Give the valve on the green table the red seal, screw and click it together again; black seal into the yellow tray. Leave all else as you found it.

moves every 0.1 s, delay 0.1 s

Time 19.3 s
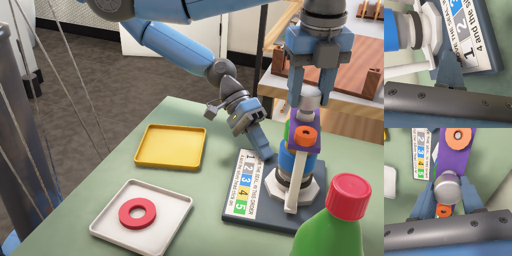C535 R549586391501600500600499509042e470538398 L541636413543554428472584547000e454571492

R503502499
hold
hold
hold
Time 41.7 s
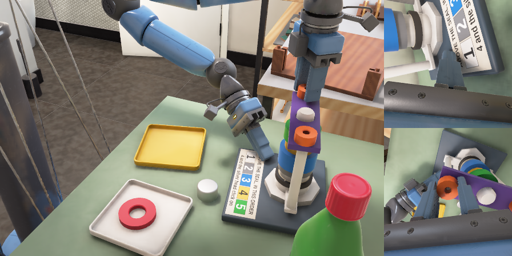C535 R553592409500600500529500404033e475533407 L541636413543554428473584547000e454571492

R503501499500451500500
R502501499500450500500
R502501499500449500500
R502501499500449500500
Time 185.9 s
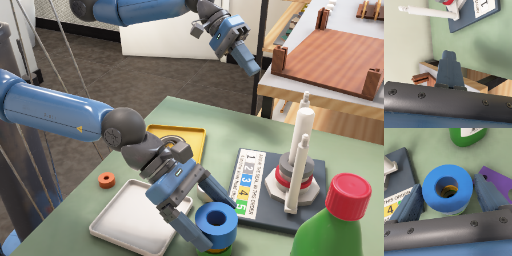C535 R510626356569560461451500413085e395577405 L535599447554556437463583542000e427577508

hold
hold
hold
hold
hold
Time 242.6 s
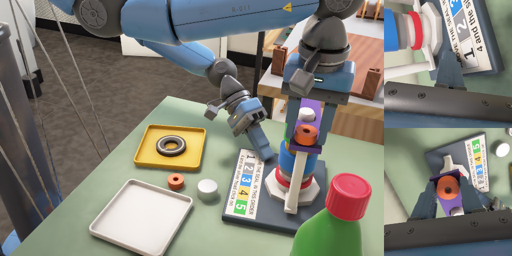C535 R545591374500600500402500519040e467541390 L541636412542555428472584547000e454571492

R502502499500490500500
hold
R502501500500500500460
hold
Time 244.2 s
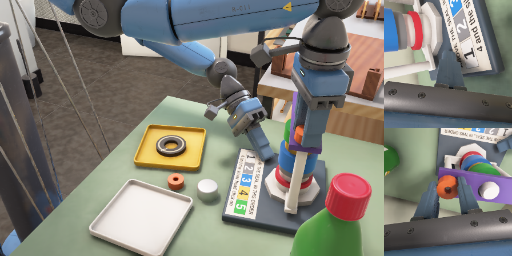C535 R545592374500600499514501599033e467541390 L541636412542555428472584547000e454571492

R501502500501554500500
R502502500500554500500
R502502500500554500500
R502502500500554500500
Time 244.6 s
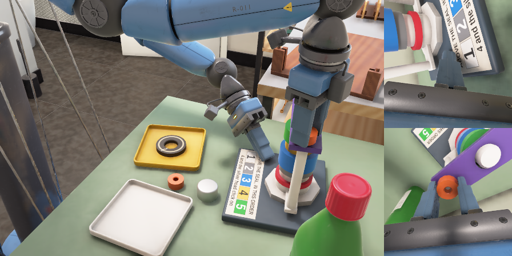C535 R545592374500600499583500556033e467541390 L541636412542555428472584547000e454571492

R502502500500555500500
R502502500500555500500
R502502500500554500500
R502502500500554500500
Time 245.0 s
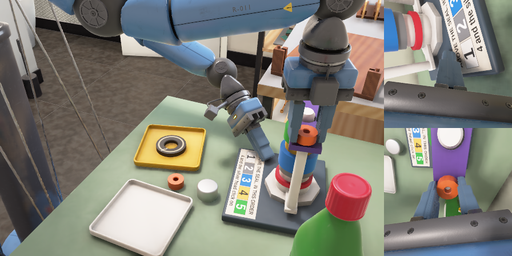C535 R544592374500600500599500486033e467541390 L541636412542555428472584547000e454571492

R502502500500554500500
R502502500500554500500
R502502500500555500500
R503502500500555500500
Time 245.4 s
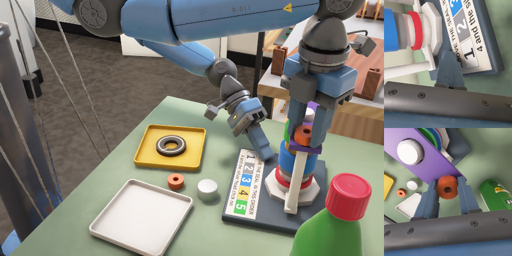C535 R544592374500600500556500417033e467541390 L541636412542555428472584547000e454571492

R503502500500551500510
R503502500500531500507
R503502500500510500500
hold
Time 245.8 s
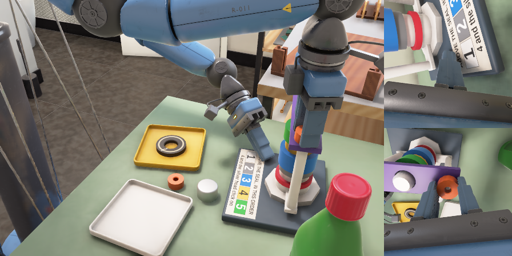C535 R544592374500600500500500400033e467541390 L541636412542555428472584547000e454571492

hold
R502501499
hold
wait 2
R502501499500478500500
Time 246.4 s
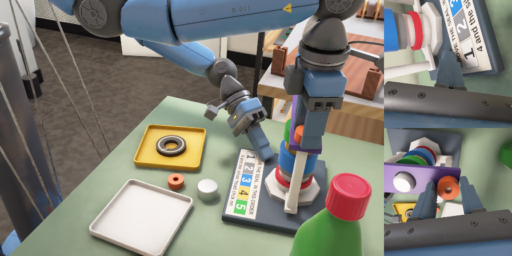C535 R544592374500600500500500400040e467541390 L541636412542555428472584547000e454571492

R502501499500456500500
R502502500500448500500
R502502500500448500500
R502501500500448500500
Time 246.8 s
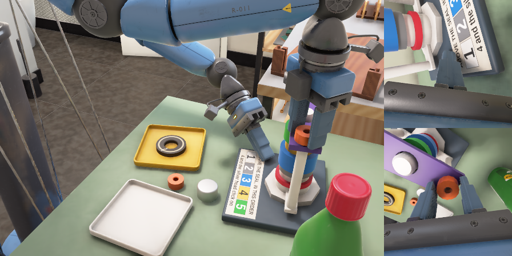C535 R544592374500600500551500414040e467541390 L541636412542555428472584547000e454571492

R502501499500448500500
R502501499500448500500
R502501499500448500500
R502501499500448501500
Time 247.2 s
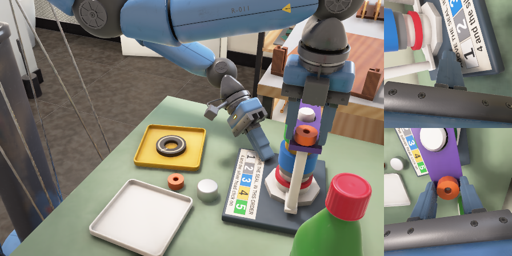C535 R545592374500600500599500487040e467541390 L541636412542555428472584547000e454571492

R502502500500448501500
R502501500500448500500
R502502500500448500500
R502502499500448500500
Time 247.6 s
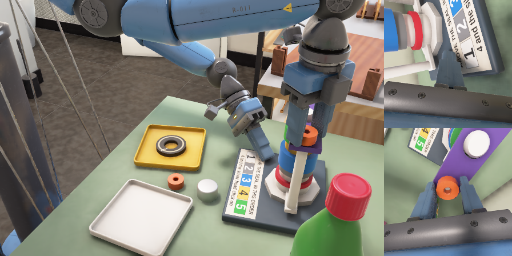C535 R545592374500600500578500562040e467541390 L541636412542555428472584547000e454571492

R502501499500447500500
R501501499500447500500
R502501500500448500500
R502501500500448501500
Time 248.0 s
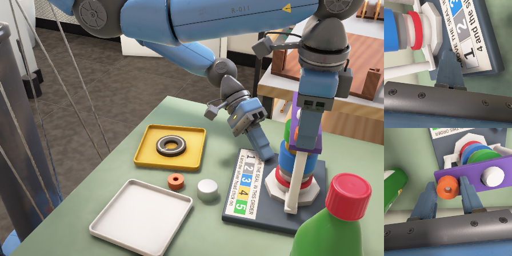C535 R544592374500600500509500600040e467541390 L541636412542555428472584547000e454571492

R502501499500448501500
R502502499500448500500
R502502499500448500500
R502501500500448500500
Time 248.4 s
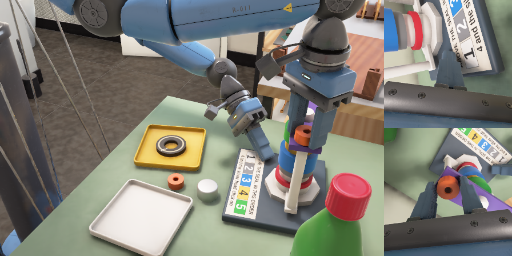C535 R544592374500600500435500576040e467541390 L541636412542555428472584547000e454571492

R502501500500448500500
R502502500500448500500
R502502499500452500500
R502501499500470500500
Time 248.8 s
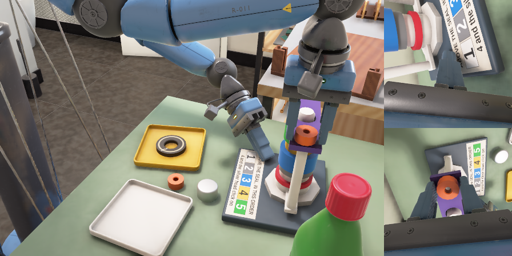C535 R545592374500600500400500507040e467541390 L541636412542555428472584547000e454571492

R502501499500490500500
hold
R502501500500500500460
hold
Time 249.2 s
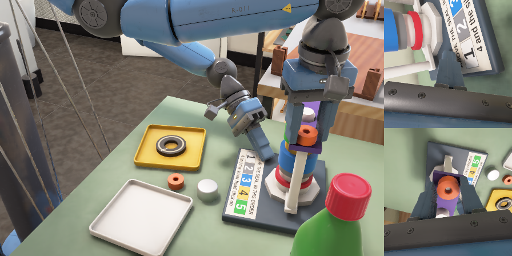C535 R545592374500600500401500489040e467541390 L541636412542555428472584547000e454571492

hold
hold
R502502499
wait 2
R502502499500522500500
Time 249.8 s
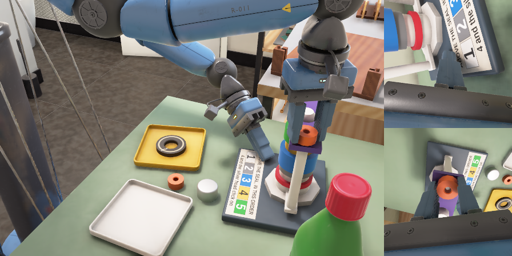C535 R544592374500600500401500489033e467541390 L541636412542555428472584547000e454571492

R502502499500545500500
R502502499500552500500
R502502499500552500500
R502502499500552500500
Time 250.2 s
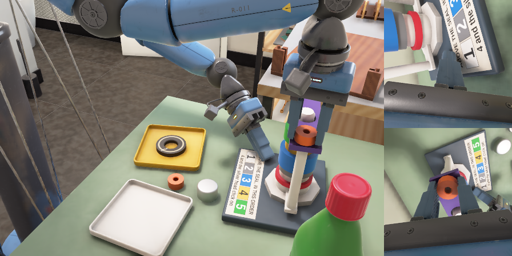C535 R545592374500600500414500551033e467541390 L541636412542555428472584547000e454571492

R502502499500552500500
R502502499500552500500
R502502499500552500500
R502502499500552500500
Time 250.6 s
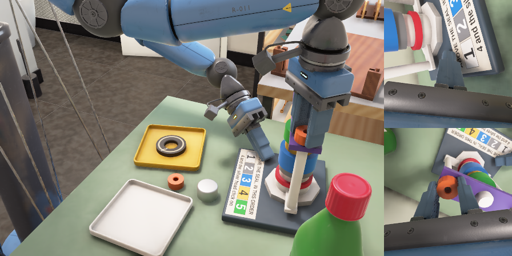C535 R545592374500600499476501597033e467541390 L541636412542555428472584547000e454571492

R502502500500552500500
R502502500500552500500
R502502500500552500500
R502502500500552500500
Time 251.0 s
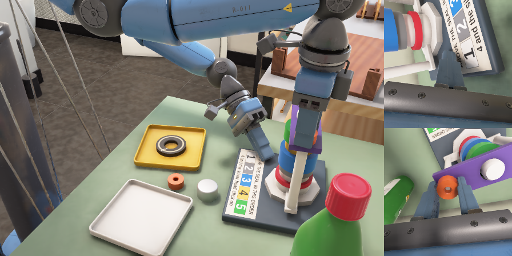C535 R545592374500600499554501584033e467541390 L541636412542555428472584547000e454571492

R502502500500552500500
R502502500500552500500
R502502500500552500500
R502502500500552500500
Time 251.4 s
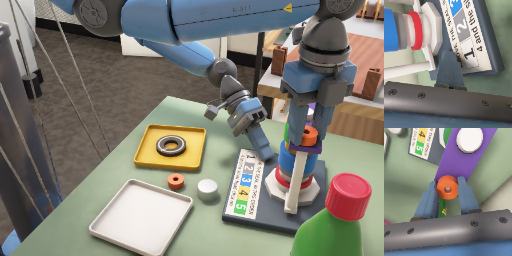C535 R544592374500600500599500510033e467541390 L541636412542555428472584547000e454571492

R502502500500552500500
R502502500500553500500
R502502500500552500500
R502502500500552500500
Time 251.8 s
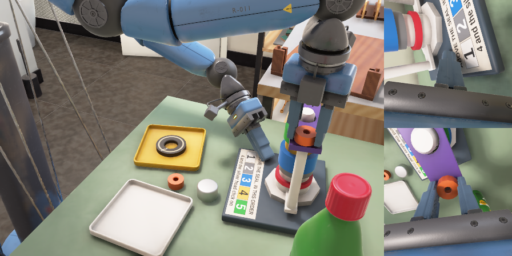C535 R544592374500600500583500444033e467541390 L541636412542555428472584547000e454571492

R502502500500552500500
R502502500500552500500
R503502500500549500510
R503502500500530500507
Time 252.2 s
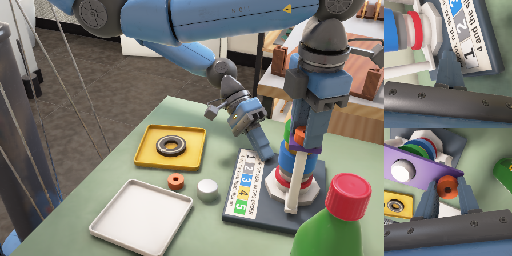C535 R544592374500600500509500400033e467541390 L541636412542555428472584547000e454571492

R503502500500510500500
R502501499
hold
hold
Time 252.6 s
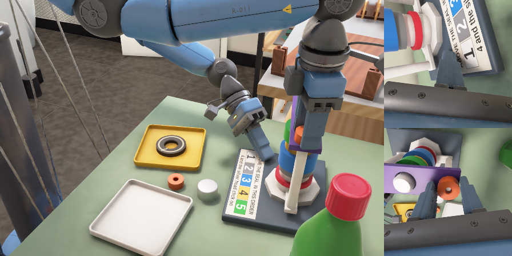C535 R544592374500600500500500400040e467541390 L541636412542555428472584547000e454571492

hold
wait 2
R502502500500477500500
R502502500500454500500
R502501499500446500500
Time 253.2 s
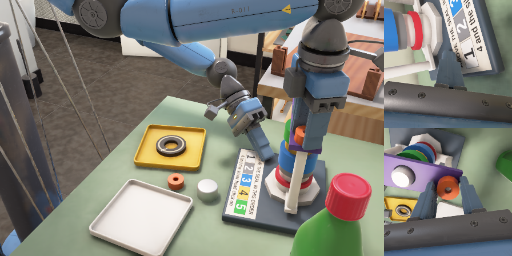C535 R544592374500600500525500403040e467541390 L541636412542555428472584547000e454571492

R502501499500445500500
R502501499500446500500
R502501500500446500500
R502501500500446500500
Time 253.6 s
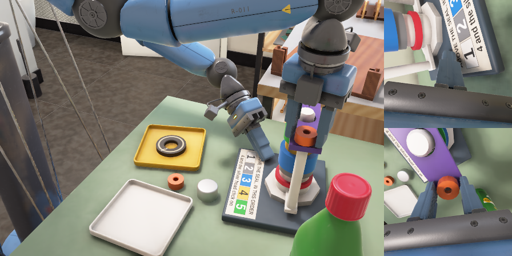C535 R544592374500600500593500462040e467541390 L541636412542555428472584547000e454571492

R502502499500445500500
R502502499500445501500
R502501499500446501500
R502501500500446500500
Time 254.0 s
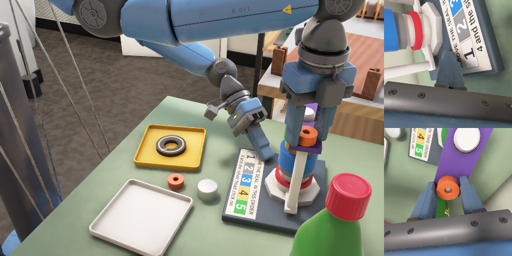C535 R545592374500600500590500544040e467541390 L541636412542555428472584547000e454571492

R502502500500446500500
R502501500500446500500
R502501499500445500500
R501502499500445500500
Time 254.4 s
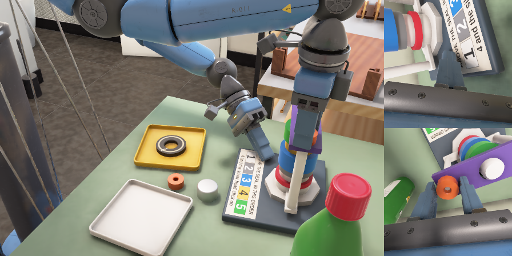C535 R545592374500600500527500596040e467541390 L541636412542555428472584547000e454571492

R502501499500446500500
R502501499500446500500
R502501500500446500500
R502502500499446501500
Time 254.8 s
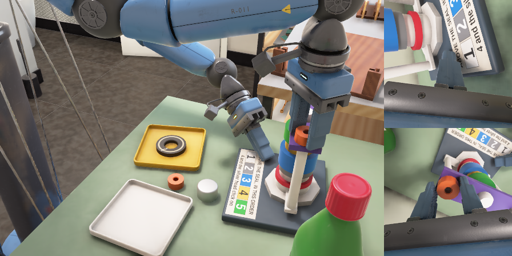C535 R544592374500600500456500590040e467541390 L541636412542555428472584547000e454571492

R502501499499445500500
R502501499500446500500
R502502500500446501500
R502501500500445500500
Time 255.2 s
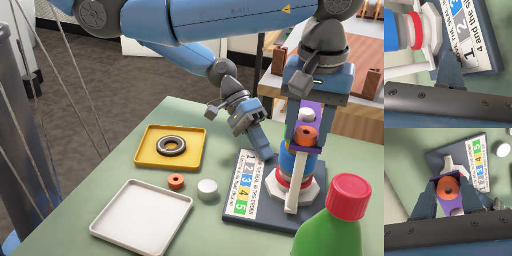C535 R545592374500600500402500517040e467541390 L541636412542555428472584547000e454571492

R502501499500445500500
R502502499500446500500
R502501500500446500500
R501501500500446501500
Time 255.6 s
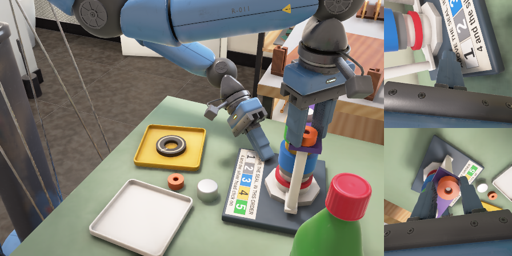C535 R545592374500600500415500447040e467541390 L541636412542555428472584547000e454571492

R502501499500449501500
R502501499500468500500
hold
hold
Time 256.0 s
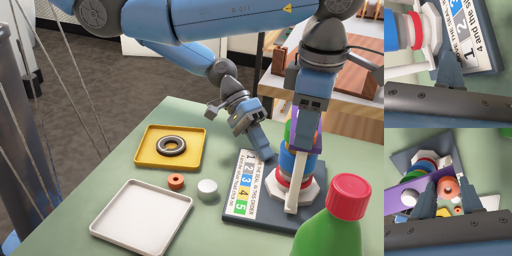C535 R544592374500600500460500409040e467541390 L541636412542555428472584547000e454571492

R503501500500500500460
hold
R502502499
hold
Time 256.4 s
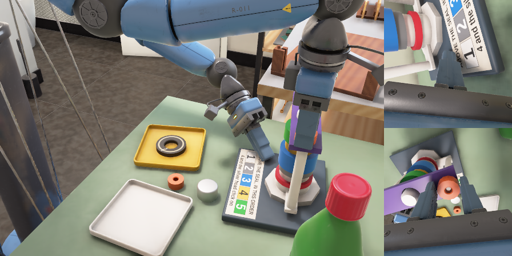C535 R545592374500600500460500408036e467541390 L541636412542555428472584547000e454571492

hold
hold
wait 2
R502501500500523500500
R502501500500545500500
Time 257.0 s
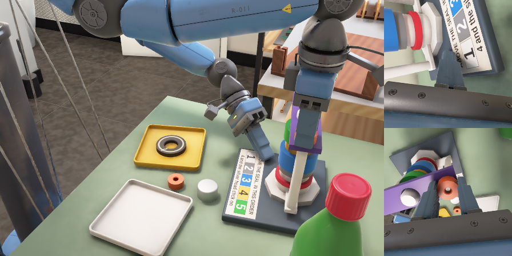C535 R545592374500600499447500415033e467541390 L541636412542555428472584547000e454571492

R502502500500551500500
R502502500501552500500
R502502500501553500500
R502502500500553500500
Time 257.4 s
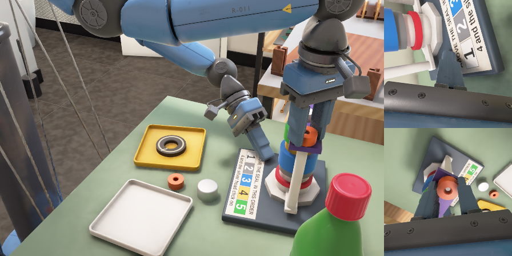C535 R544592374500600499402500479033e467541390 L541636412542555428472584547000e454571492

R502502500500552500500
R502502500500552500500
R502502500500552500500
R502502500500553500500
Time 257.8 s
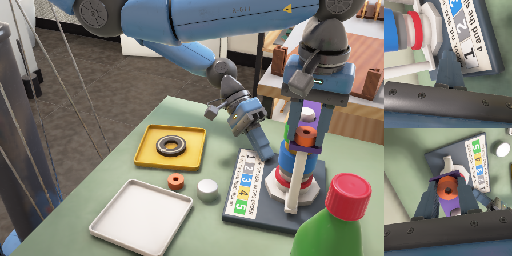C535 R544592374500600500412500547033e467541390 L541636412542555428472584547000e454571492

R502502500500553500500
R502502500500552500500
R502502500500552500500
R502502500500553500500
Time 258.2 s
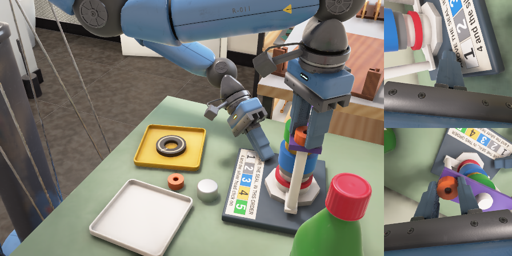C535 R544592374500600500483500599033e467541390 L541636412542555428472584547000e454571492

R502502500500553500500
R502502500500552500500
R502502500500552500500
R502502499500553500500
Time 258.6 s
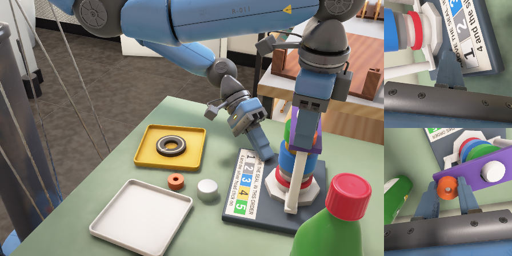C535 R544592374500600500551500586033e467541390 L541636412542555428472584547000e454571492

R502502499500554500500
R502502499500556500500
R502501499500556500500
R502501499500556500500
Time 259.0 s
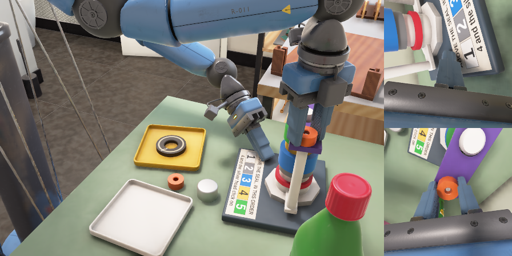C535 R544592374500600500599500515034e467541390 L541636412542555428472584547000e454571492

R502501499500556500500
R502502499500555500500
R502502499500556500500
R502502500500556500500
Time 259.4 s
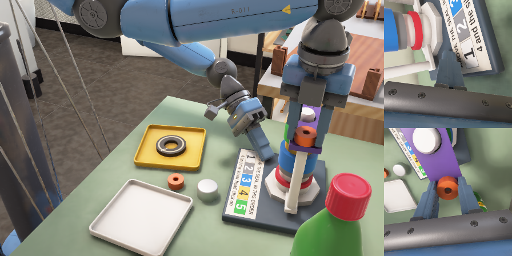C535 R544592374500600500579500438034e467541390 L541636412542555428472584547000e454571492

R502501500500555500500
R502501499500552500500
R502501499500533500500
hold
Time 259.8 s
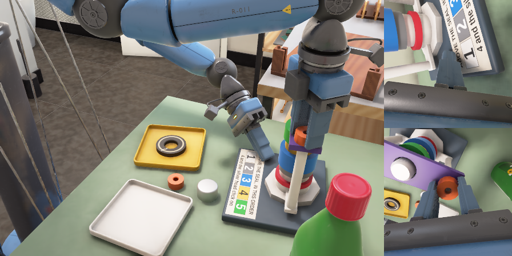C535 R545592374500600500526500403034e467541390 L541636412542555428472584547000e454571492

hold
hold
R502501500500504500510
R502501500500504500507
hold
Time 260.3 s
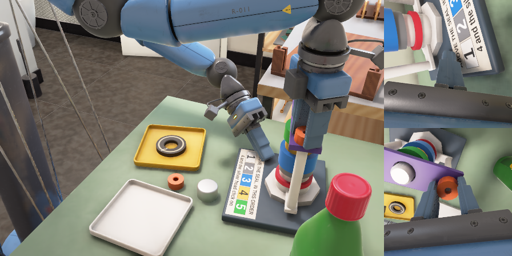C535 R545592374500600500524500403033e467541390 L541636412542555428472584547000e454571492

hold
hold
R502502499
hold
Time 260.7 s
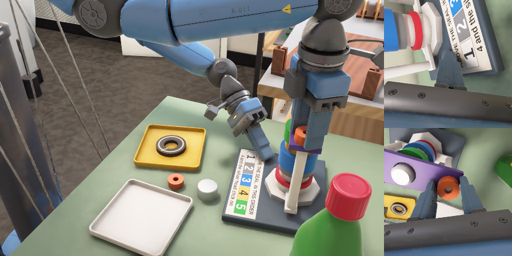C535 R545592374500600499521499402040e467541390 L541636412542555428472584547000e454571492

hold
hold
R501491500
R499481498500498500508
R487481489500492500500
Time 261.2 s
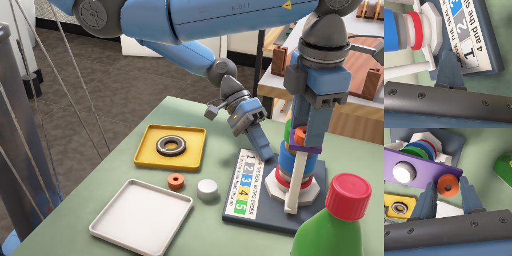C535 R544588374501600499522499402040e467541390 L541636412542555428472584547000e454571492

R473489482500486501500
R464504490500484499500
R462517503500483498500
R463524512499482499500
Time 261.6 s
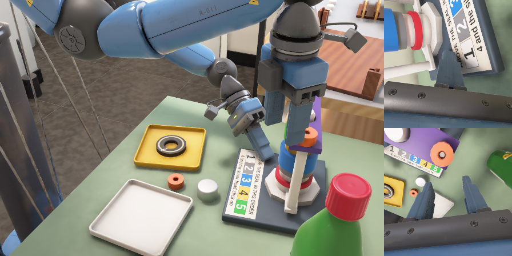C535 R531587370502600499540498409048e459550389 L541636412542555428473584547000e454571492

R465527517499482500500
R467530520500483501500
R469531521501483503500
R470532522501483503500
